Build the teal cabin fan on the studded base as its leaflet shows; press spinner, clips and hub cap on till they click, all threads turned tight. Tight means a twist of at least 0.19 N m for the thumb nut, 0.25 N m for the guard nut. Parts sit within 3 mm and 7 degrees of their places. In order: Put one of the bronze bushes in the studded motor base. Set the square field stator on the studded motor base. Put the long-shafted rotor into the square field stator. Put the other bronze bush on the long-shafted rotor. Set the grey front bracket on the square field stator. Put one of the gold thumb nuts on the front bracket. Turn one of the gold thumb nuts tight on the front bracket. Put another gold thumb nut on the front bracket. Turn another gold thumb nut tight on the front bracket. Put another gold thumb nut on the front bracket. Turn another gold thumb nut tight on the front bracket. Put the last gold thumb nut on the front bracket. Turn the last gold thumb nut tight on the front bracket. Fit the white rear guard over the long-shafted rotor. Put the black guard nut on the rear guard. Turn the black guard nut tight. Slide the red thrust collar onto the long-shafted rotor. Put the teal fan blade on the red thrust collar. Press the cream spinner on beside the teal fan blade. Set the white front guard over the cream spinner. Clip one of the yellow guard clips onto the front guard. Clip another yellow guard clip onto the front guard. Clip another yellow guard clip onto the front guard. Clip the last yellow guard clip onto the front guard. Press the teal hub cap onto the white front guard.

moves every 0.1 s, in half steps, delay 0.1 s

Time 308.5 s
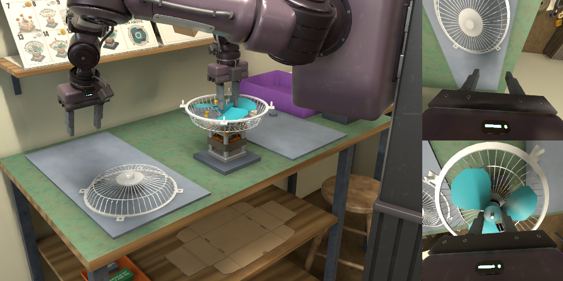C524 R510604543500600500583500556039e567500577 L419601495481596522425500434060e461511414

hold
hold
R502500501500502500510
R502500501500502500509
hold
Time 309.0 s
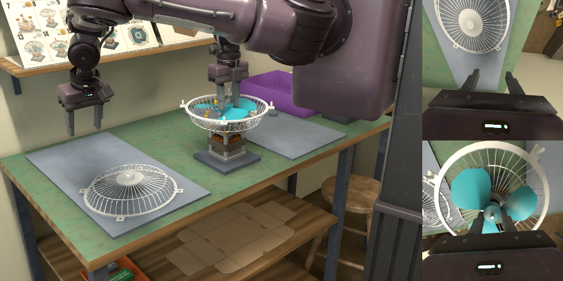C524 R510604543500600500583500556039e567500577 L419601495481596522425500434060e461511414

hold
R502496499
R502486499
R504470501499500502496
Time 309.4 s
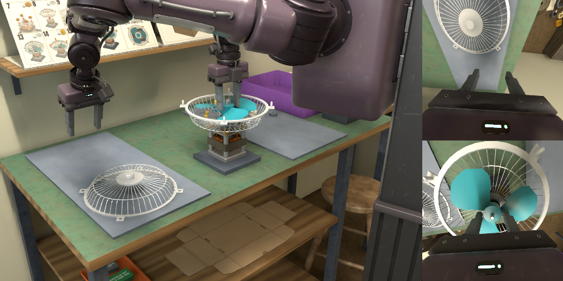C524 R510604543500600500583500555048e567500577 L419601495481596522425500434060e461511414

R509450511
R519436526
R532442553
R544462577
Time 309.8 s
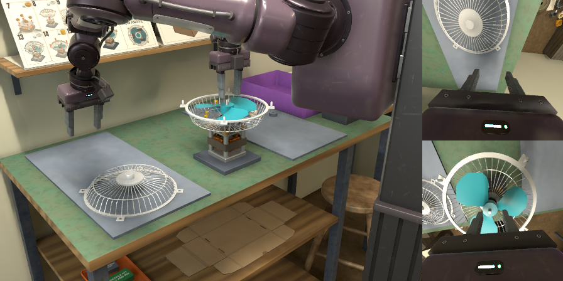C524 R512594546499600500583501555044e574495578 L419601495481596522425500434060e461511414

R551490588e568502518
R551514590
R547530589
R541540589
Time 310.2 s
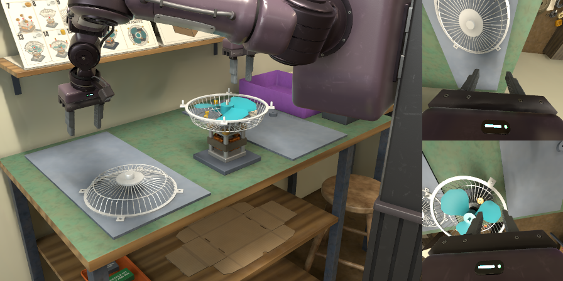C524 R522590564499600499583501555044e591496582 L419601495481596522425500434060e461512414

R535546587502496501500e532542518
R531548588502494501500e525542516
R529548588501494498500e514546515
R524546588500494500500e507544512
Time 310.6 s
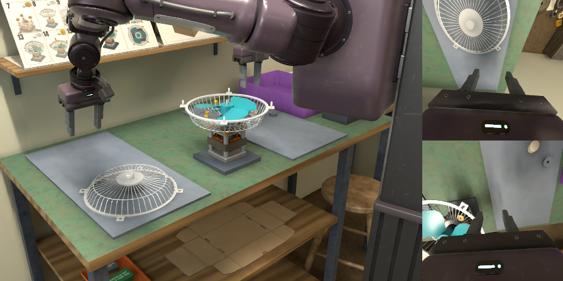C524 R530601584499600499582501557044e600505586 L419601495481596522425500434060e461512414

R520548589502494501500e499542510
R517548590502494501500e493540508
R515546590502494501500e481538507
R514546589502494501500e471538506
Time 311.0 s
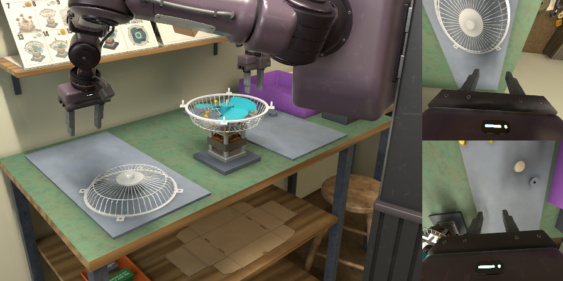C524 R534612605500600499579501561044e602514589 L419601495480596522425500434060e461512414

R511548591502494501500e465536504
R510548588502496501500e456538502
R508546579e448544499 Le499500510
R507542569
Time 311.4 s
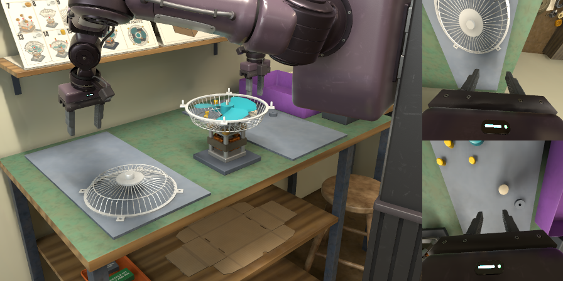C524 R537623625500600499577500564044e595522589 L419601495480596522425500434060e461512414

R504532545
R500522523
R500508506
hold
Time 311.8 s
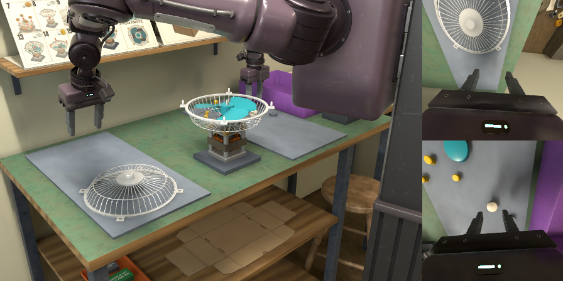C524 R538631637500600499577501564044e587529589 L419601495481596522425500434060e461511414

hold
hold
hold
R499498496
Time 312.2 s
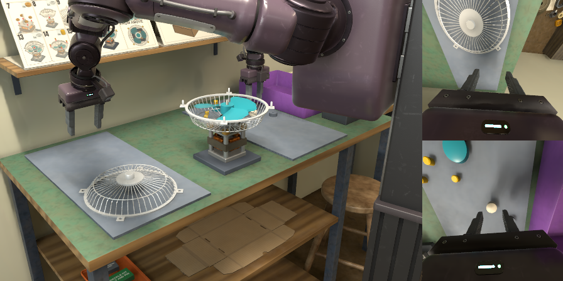C524 R538631637500600500576500564044e587529589 L419601495480596522425500434060e461511414

R500496494
hold
hold
hold
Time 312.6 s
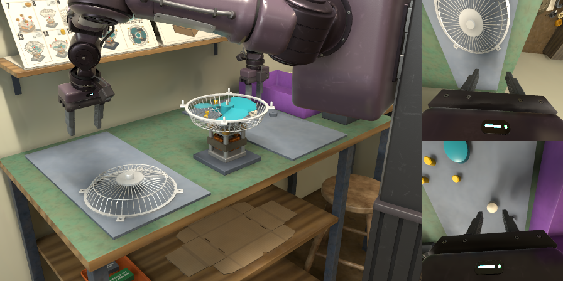C524 R538631637500600500577500564044e587529589 L419601495481596522425500434060e461511414

R501506496
R501516496
R501530496
R501538496
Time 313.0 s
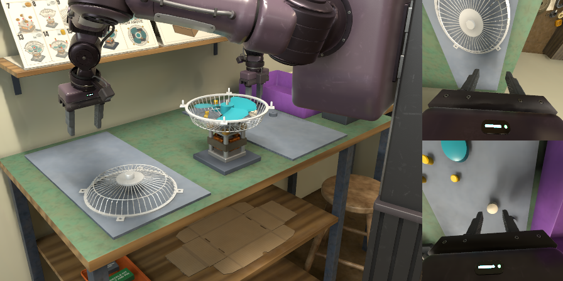C524 R538634636500600500577500564044e586530589 L419601495481596522425500434060e461511414

R501538496
R501530496
R501522496
R501514496
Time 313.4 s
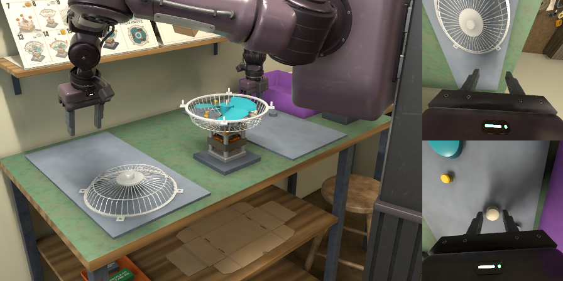C524 R538642636500600499577500564044e583535588 L419601495481596522425500434060e461511414

R501506496
hold
hold
R503498497500498500460
R503498497500498500460
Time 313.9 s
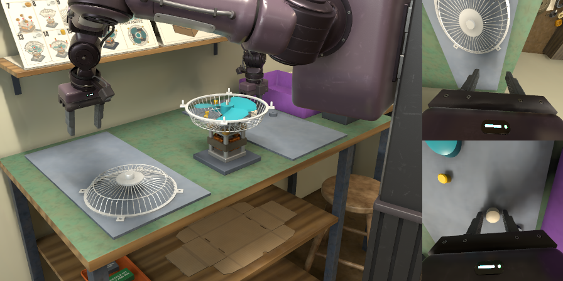C524 R538644636500600500577500564044e583537587 L419601495481596522425500434060e461511414

R501496498500500500460
hold
R503498497
R503498497502500501468
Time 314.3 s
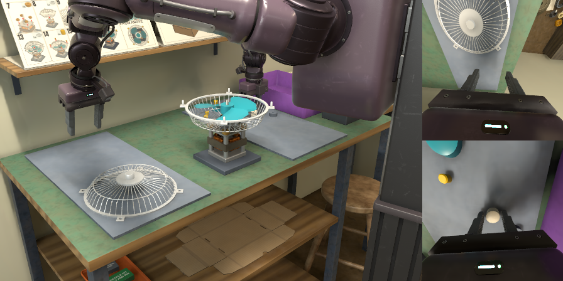C524 R537644636500600499576501565032e582537587 L419601495481596522425500434060e461511414

hold
hold
hold
hold
hold
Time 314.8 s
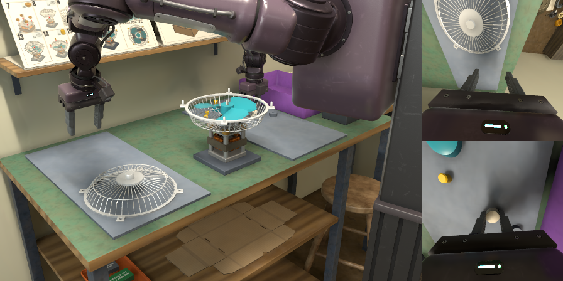C524 R538644636500600500576500565029e583536587 L419601495481596522425500434060e461511414

R501486496
R500470492
R497450474
R493436454
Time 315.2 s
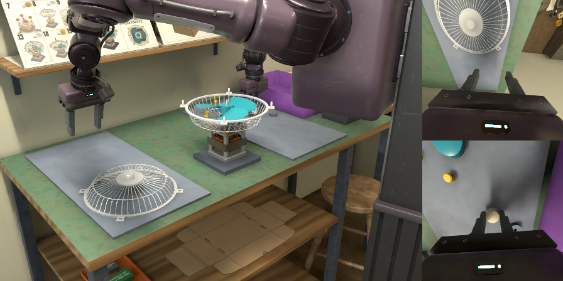C524 R537640635500600500576500565029e585534588 L419601495481596522425500434060e461511414

R490428435
R487428423498500499500
R484430418
R483432416498498499500
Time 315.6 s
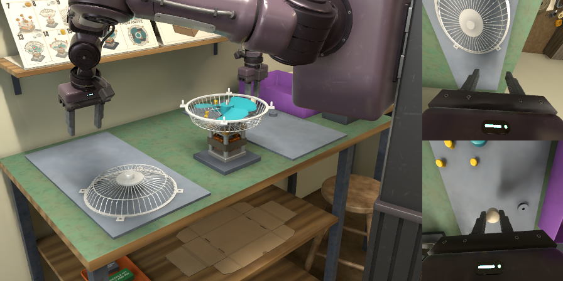C524 R534624621499600500576500565029e595526590 L419601495480596522425500434060e461511414

R481434415498494499500e507470498
R481434415498494499500
R482436413498494499500e493468496
R480438411498494499500e487458494
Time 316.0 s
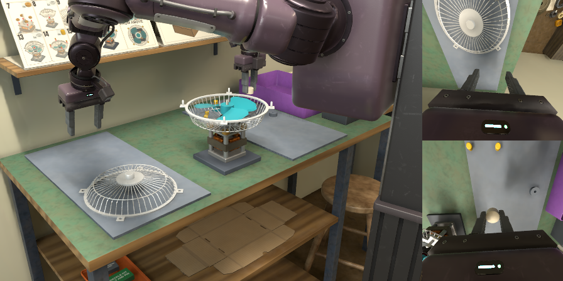C524 R530609603499600500573501568029e600519589 L419601495481596522425500434060e461511414

R480438411501494498500e476450491
R478440410501494498500e474454490
R476444410498494499500e467452486
R477448408498494499500e461448482
